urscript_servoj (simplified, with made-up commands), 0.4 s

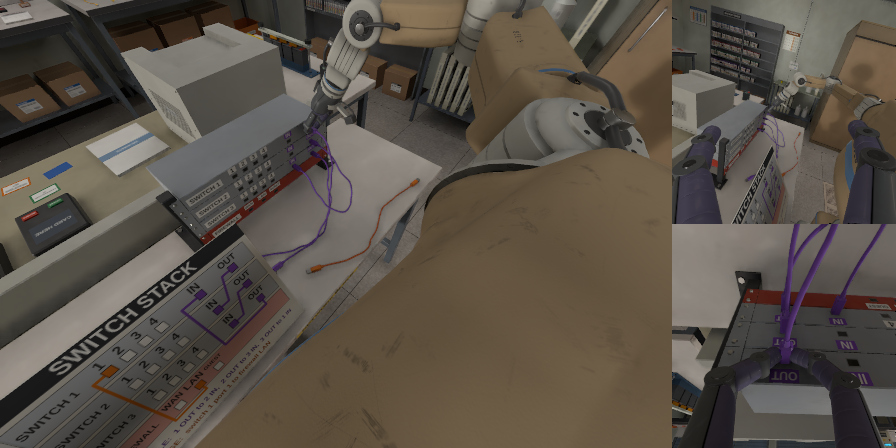R joints 103 67 -106 89 -58 -6 22, 498 -481 1007, 48 1 -88, -1 100 0, 6, tips 0 -10 145, 0 13 146. L joints 36 75 -3 130 -31 37 -152, 316 180 1325, 20 -98 -7, -93 -21 30, 126, tips 0 75 146, 0 -74 147. Torso joints 557. Base. Head -50 56. Camera 58 -54 1415, 36 -43 -83, -77 -64 0
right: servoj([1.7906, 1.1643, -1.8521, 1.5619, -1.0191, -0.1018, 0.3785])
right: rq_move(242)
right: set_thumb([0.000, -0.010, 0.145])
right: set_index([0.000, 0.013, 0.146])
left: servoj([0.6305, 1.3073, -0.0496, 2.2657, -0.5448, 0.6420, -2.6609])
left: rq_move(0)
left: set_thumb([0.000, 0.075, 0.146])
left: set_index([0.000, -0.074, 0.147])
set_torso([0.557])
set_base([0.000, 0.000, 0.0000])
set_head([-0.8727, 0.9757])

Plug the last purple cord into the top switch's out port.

right: servoj([1.7942, 1.1896, -1.8451, 1.6001, -1.0188, -0.1184, 0.3865])
right: rq_move(255)
right: set_thumb([0.000, 0.020, 0.126])
right: set_index([0.000, -0.029, 0.116])
left: servoj([0.6277, 1.3087, -0.0468, 2.2671, -0.5434, 0.6420, -2.6598])
set_base([0.000, 0.000, 0.0007])
